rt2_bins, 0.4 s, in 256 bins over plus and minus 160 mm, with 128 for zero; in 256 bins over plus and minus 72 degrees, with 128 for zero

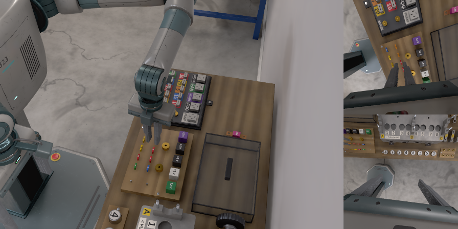R 383 -367 314, 0 0 -100, 0 -100 0, 128. L 511 25 66, -1 0 -100, 100 -5 -1, 17. Camera 798 -664 1085, -20 60 -77, 95 32 0

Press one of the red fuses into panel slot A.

0 128 128 128 128 128 128 0 128 127 123 128 128 135 220
